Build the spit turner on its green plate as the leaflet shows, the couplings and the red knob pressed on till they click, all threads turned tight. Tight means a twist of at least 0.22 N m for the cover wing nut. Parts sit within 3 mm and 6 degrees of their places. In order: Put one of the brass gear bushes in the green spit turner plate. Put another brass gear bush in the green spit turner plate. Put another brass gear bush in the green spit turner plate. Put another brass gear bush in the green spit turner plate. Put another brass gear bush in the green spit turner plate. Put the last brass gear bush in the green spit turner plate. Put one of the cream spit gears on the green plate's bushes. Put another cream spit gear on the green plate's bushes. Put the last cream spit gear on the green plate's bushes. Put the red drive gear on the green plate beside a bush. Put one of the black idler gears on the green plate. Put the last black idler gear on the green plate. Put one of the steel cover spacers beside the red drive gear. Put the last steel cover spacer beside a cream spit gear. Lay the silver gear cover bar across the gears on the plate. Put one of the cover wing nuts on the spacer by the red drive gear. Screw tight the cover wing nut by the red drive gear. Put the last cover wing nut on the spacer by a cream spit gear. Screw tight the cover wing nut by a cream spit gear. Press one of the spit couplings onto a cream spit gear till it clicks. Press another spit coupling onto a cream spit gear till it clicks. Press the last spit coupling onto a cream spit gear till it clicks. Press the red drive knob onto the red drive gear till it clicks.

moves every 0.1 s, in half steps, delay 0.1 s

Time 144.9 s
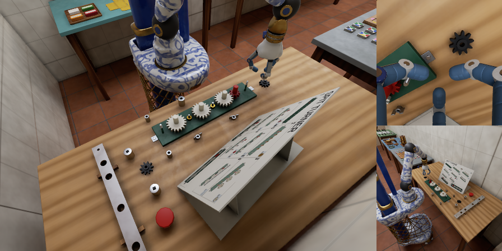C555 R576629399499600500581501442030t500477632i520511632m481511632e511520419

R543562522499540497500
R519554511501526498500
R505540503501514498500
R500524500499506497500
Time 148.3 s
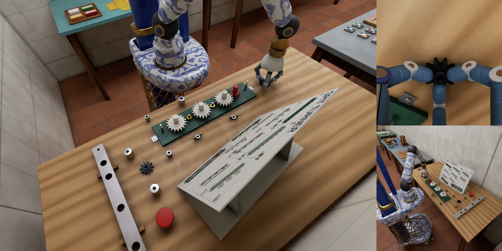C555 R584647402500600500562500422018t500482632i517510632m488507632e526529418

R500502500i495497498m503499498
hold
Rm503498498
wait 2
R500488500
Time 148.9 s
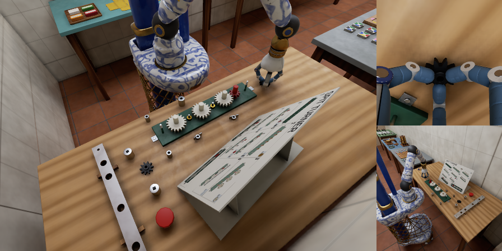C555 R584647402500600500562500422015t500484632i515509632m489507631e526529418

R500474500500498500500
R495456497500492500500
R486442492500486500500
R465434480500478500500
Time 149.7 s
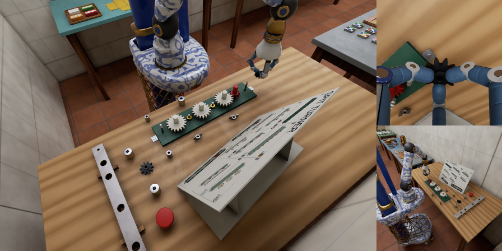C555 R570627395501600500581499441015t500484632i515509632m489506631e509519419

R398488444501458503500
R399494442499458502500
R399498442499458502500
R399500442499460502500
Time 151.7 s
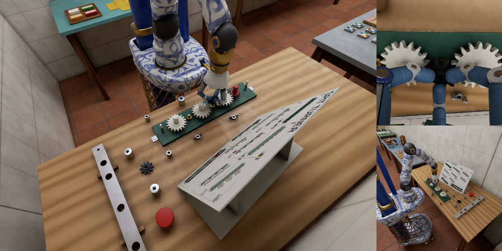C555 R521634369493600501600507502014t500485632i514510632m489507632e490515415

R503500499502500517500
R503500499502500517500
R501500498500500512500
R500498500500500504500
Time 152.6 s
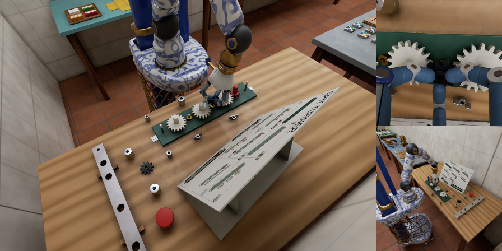C555 R522634368480598502598520502014t500485632i514510632m489507632e496517412

R497508501
R499510502
R500510500
R500510500
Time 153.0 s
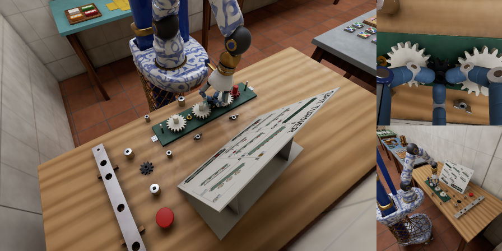C555 R521635369479598501598521504014t500485632i514510632m489507632e496517411

R500510500
R500510500m502499500
R500512500
R500512500
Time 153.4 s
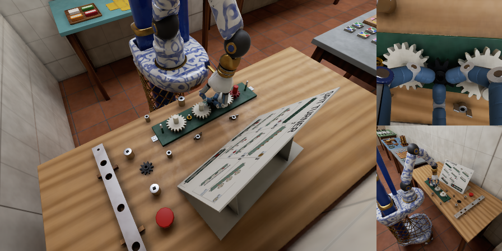C555 R521638369479598501598521504014t500485632i514510632m488507632e497518410

R500510500m503499499
R499510502
hold
R500500500
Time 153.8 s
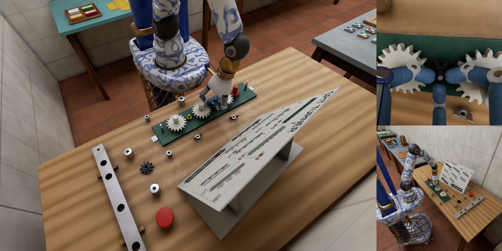C555 R521640369479598501598521504014t500485632i514509631m488507632e498519409

hold
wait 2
Rt500503498m504499498
hold
Rt500502498i497498499
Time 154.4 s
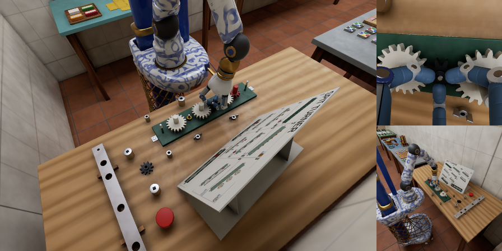C555 R521640369479598501598521504014t500485632i514509631m488507632e498519409

R500498500t500501499i499499499m501499499
Rt500499500i500501500m499500500
Ri501501500
Rt500498500i502501500m498501500
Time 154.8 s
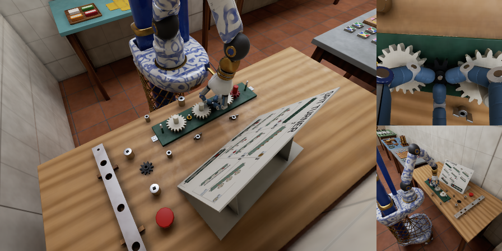C555 R521640369479598501598521504015t500485632i514509632m488507632e498519409

Rt500497500i503501500m497502500
R500496500t500495500i505502500m495503500
R498484499t500494500m494504500
R497468498i503501501m495503500
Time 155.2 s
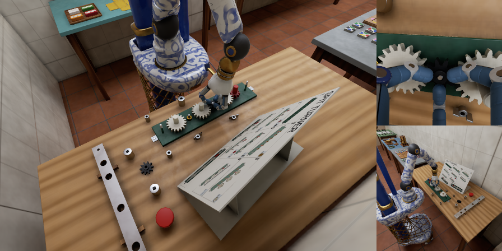C555 R521639369479598501598521504021t500481632i517511632m485509632e498519409

R486456485501502498500
R471450467500506496500
R445458443499508495500
R427470423497510494500
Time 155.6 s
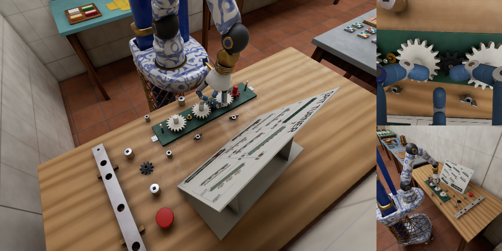C555 R518631365481598502598519502030t500477632i520512632m480511632e493516413

R417484411497512494500
R416492410497512494500
R414498409497512494500
R414500409497514494500
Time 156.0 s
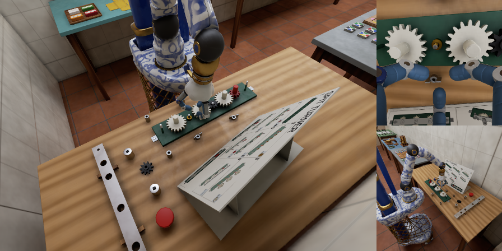C555 R501626348486599502599514493030t500477632i520512632m480512632e487517408

R414502409498514492500
R414506409496514491500
R414510409495514493500
R415516412497512494500
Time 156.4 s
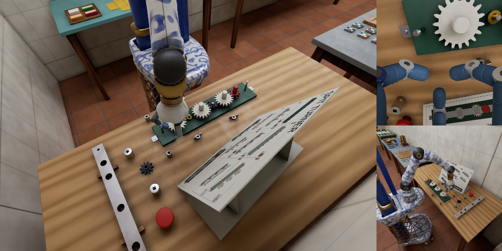C555 R482627328493600502598507483030t500477632i520512632m480512632e482522396

R421528417497510494500
R428538424497510494500
R448548442499510495500
R468554463498506496500
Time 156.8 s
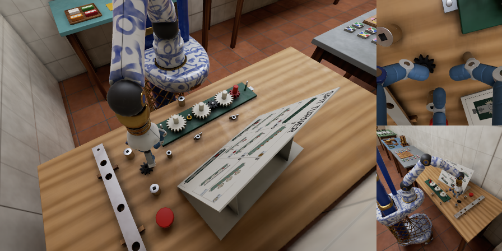C555 R465632310498600501597502475030t500477632i520512632m480512632e473532382

R485548482497504498500
R496534495
R500520500
R503508499500500500500
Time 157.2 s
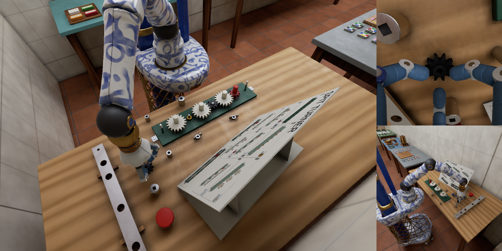C555 R460642305500600500596500471030t500477632i520512632m480512632e470539375

hold
hold
hold
R499502502
R500504500
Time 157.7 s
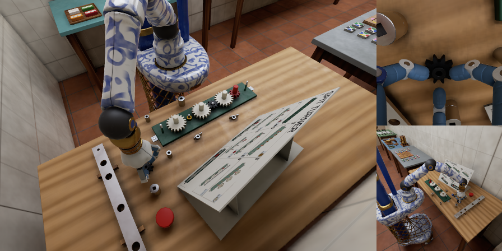C555 R460643305500600500596500471030t500477632i520512632m480512632e470540375

R500506500
R500508500
R500508500
R500508500
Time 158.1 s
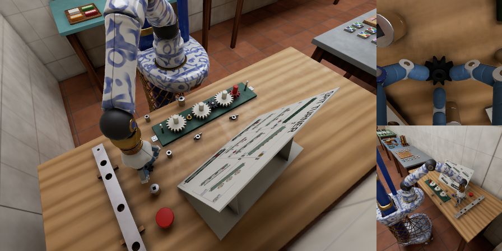C555 R460644305500600500596500471030t500477632i520512632m480512632e470540374

R502508501
R502508501
R500506500
R500506500
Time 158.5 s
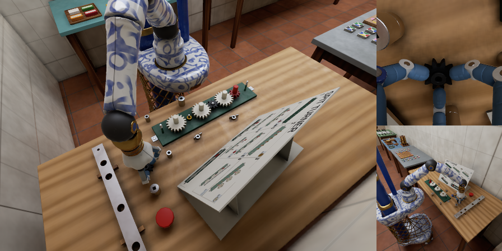C555 R460646305500600500596500471030t500477632i520512632m480512632e470541374

R500500500
Rt500500501
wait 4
Rt500504500i497498500m503498500
Rt500505500i496497500m504498500
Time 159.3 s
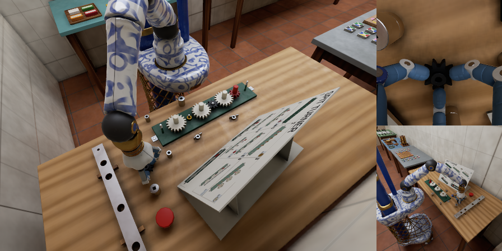C555 R460646305500600500596500471030t500477632i520512632m480512632e470541374

Rm504498500
Rt500503500i496498500m504498500
R500502500t500503500i496498500m504498500
Rt500503500i496498500m504497500
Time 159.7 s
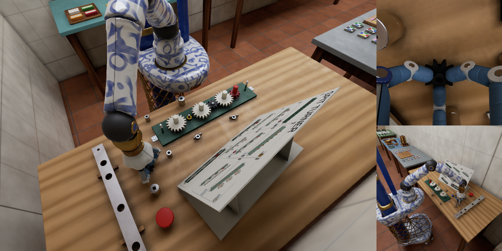C555 R460646305500600500596500471019t500483632i515509632m485509632e470541374

Rt500503500i496498500m499500500
Rt500500499i498499499m502499499
Rt500501498i496498497m504497497
Rm505497497
Rt500502499i497498498
